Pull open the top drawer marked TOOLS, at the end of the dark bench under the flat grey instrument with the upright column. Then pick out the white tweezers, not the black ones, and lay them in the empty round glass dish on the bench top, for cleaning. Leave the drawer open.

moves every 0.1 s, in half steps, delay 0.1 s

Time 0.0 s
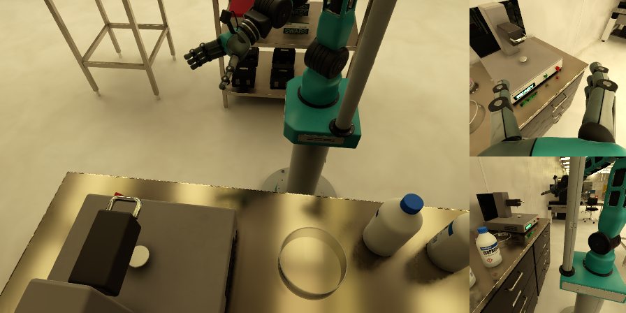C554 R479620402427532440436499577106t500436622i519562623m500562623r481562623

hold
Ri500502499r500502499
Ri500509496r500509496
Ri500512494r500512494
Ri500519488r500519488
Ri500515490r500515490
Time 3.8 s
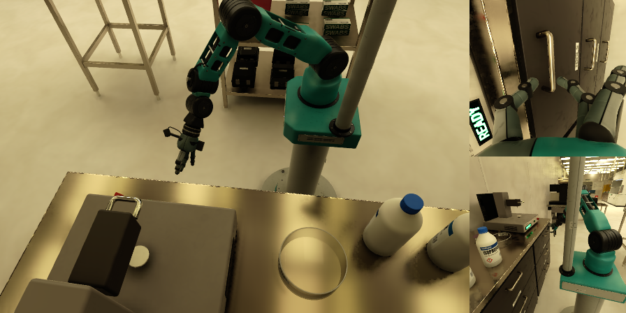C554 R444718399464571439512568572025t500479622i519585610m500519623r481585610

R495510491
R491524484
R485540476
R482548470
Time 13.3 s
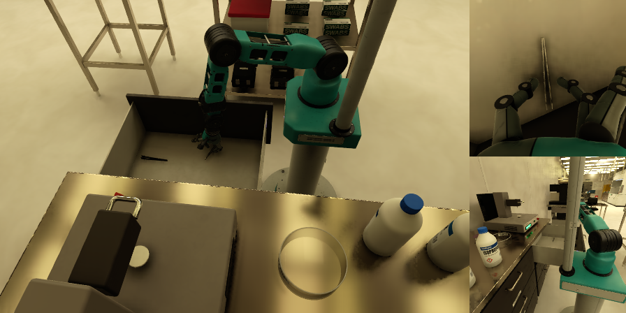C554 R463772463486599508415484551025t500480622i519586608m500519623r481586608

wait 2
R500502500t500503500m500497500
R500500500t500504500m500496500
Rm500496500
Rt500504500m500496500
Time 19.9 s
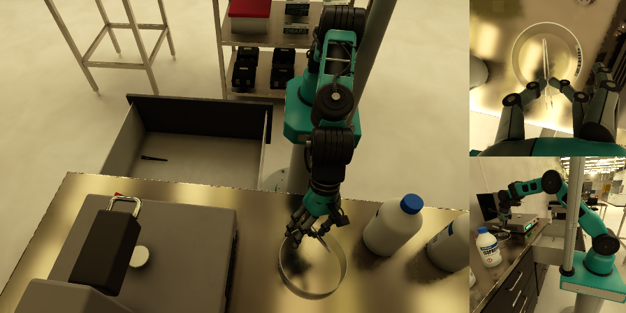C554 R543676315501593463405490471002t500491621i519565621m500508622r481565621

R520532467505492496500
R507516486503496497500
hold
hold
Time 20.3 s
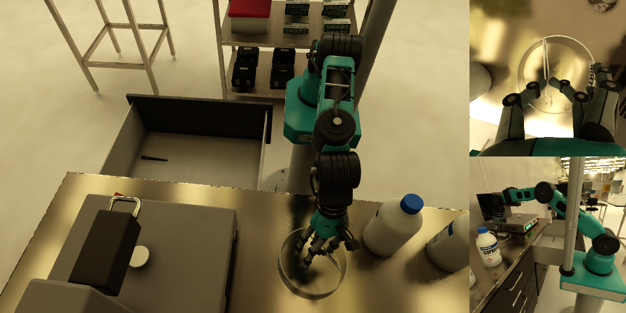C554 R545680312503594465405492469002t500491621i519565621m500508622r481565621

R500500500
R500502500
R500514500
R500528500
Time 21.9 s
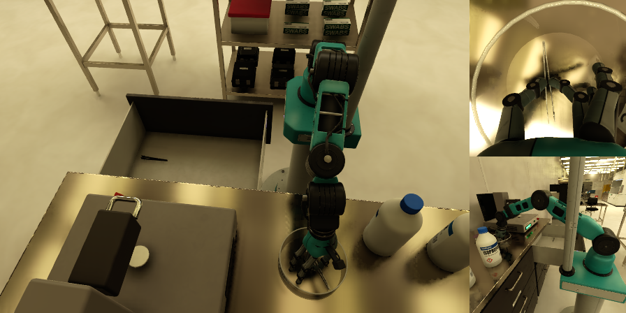C554 R544704311503594465405491469001t500491621i519565621m500508623r481565621

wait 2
R500502500t500505498m500492497
R500500500t500499500m500499500
Rm500501500
R500498500t500499500
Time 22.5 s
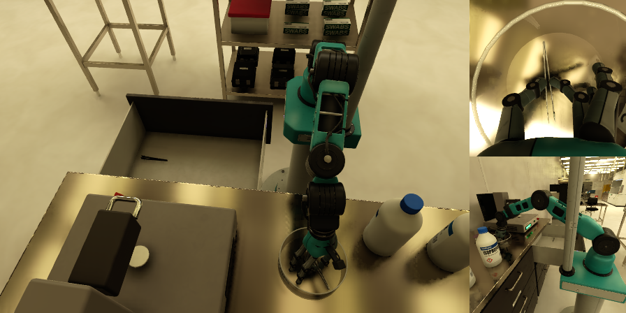C554 R544704311503594465405491469004t500490621i519565621m500509623r481565621

R500488500t500499500m500500499
R501474502t500498500i500501499m500501500r500501499
R501458504t500496500i500503499m500504500r500503499
R502450506498500501500
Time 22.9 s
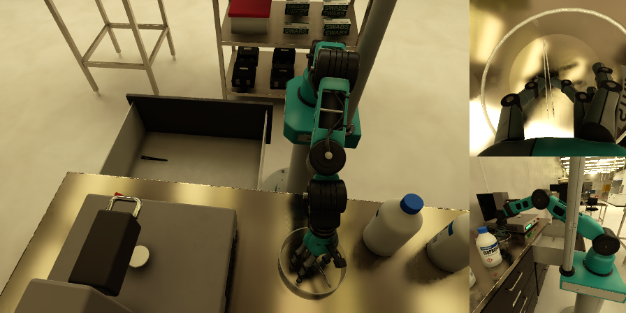C554 R544700311503594465405491469008t500488621i519566621m500511623r481566621

R502440509493502504500i500507497r500507497
R503434510487502506500i500512493r500512493
R502442509488502505500t500498501i500514492r500514492
R502460506491502502500i500512492r500512492
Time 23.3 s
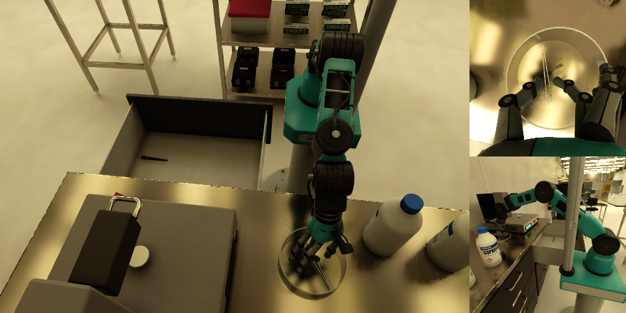C554 R544687313500591459405486471013t500486621i519577615m500514623r481577615

R501480502i500508494r500508494
R500494500498500501500
Ri500502498r500502498
hold
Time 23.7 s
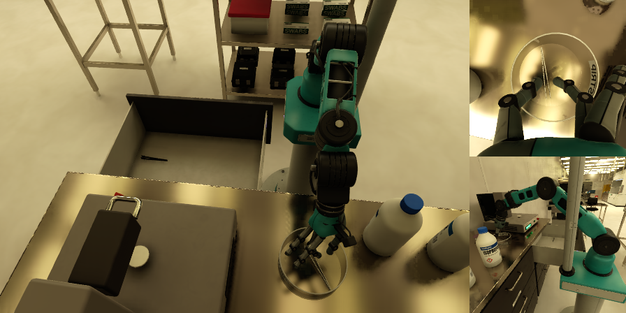C554 R544685313499590457405485471014t500485622i519585610m500514623r481585610

R501498502t500498500i500501499m500502500r500501499
R499484508497500503500t500495500m500505500
R496468520491502505500t500492500m500508500
R490450540487504509500t500489500m500511500
R484442561482506510500t500488500m500512500
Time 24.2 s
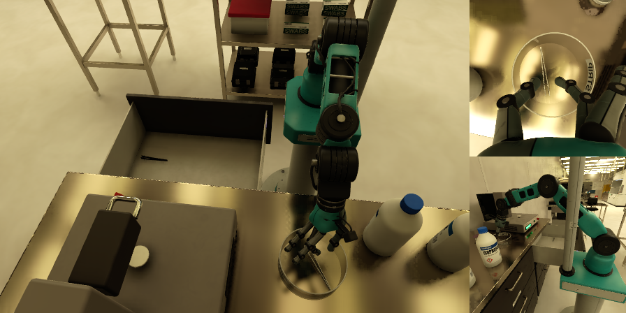C554 R544680316496588453405482473025t500480622i519586609m500519623r481586609

R480444575481506511500t500487500m500512500
R478454579484506511500t500487500m500512500
R484466564487504509500t500487500m500512500
R487478543490502506500t500489500m500511500
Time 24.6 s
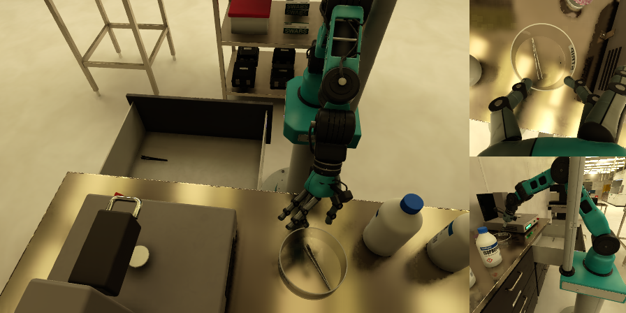C554 R540669331487581443407471480052t500466622i519586609m500533623r481586609

R493492519m500507500
R498496507
hold
hold
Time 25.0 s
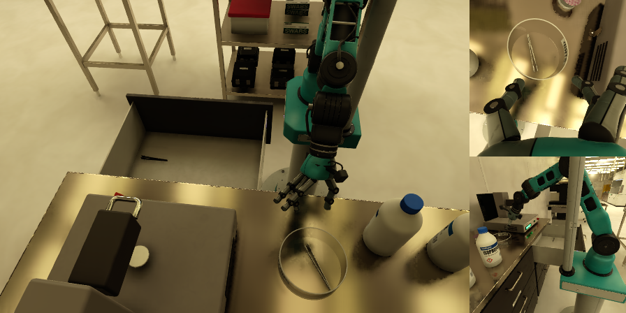C554 R538667335485579440407468481068t500458622i519586609m500541623r481586609

hold
hold
hold
hold
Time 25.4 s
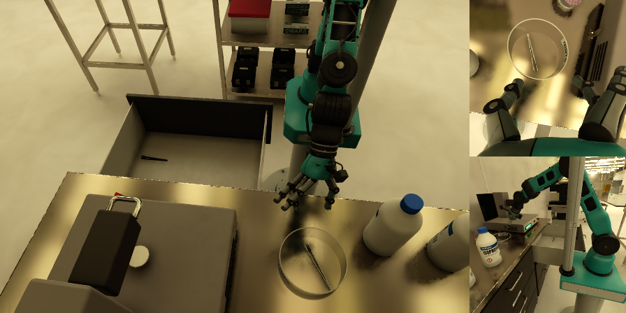C554 R538667335485579440407468481069t500457622i519586609m500541623r481586609

hold
hold
hold
hold
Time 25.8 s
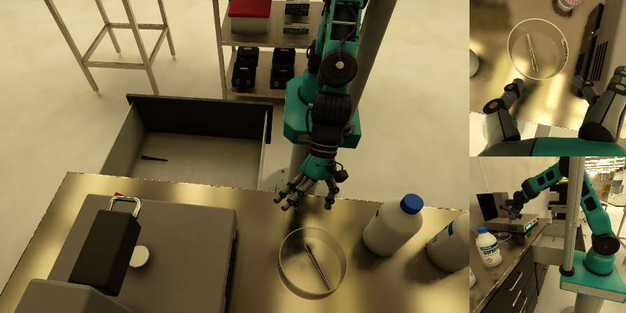C554 R538667335485579440407468481069t500457622i519586609m500541623r481586609

done
